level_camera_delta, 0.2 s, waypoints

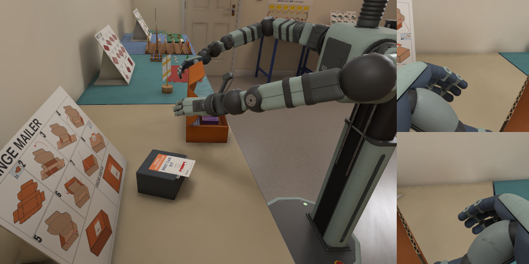R -28 350 1116, -10 54 -83, -99 -2 11, 60, tips 13 3 104, 18 75 105, 3 76 105, -11 75 103. L -15 347 763, -17 54 82, 98 4 18, 60, tips 13 -3 105, 18 -75 105, 3 -76 105, -11 -76 103. Base. Camera 1318, 2 50 87, 100 -4 0

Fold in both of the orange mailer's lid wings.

R501499499500500500501t499500500i500500500m500500500r500500500 L500499501500500500501t500500500i500500500m500500500r500500500 B500500500
